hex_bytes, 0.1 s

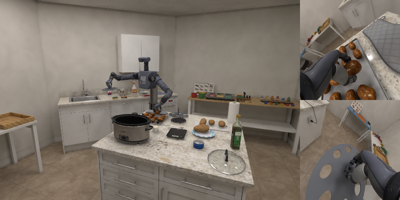R -605 412 2617, 0 100 0, -47 0 -88, 9, tips 15 30 124, 15 62 126, 7 45 63, -10 43 56, -22 42 51. L 94 640 2115, 0 100 0, 96 0 -29, 43, tips 15 -18 124, 23 -76 126, 6 -75 125, -10 -41 57, -21 -41 52. Base. Camera 715, 0 22 97, 100 0 0

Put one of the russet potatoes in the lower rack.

800800800800800800FFF80080080080080080080080080080080080080080080080B80C7C38008007D5B52800800800800800800800800800800800800800800800800800800
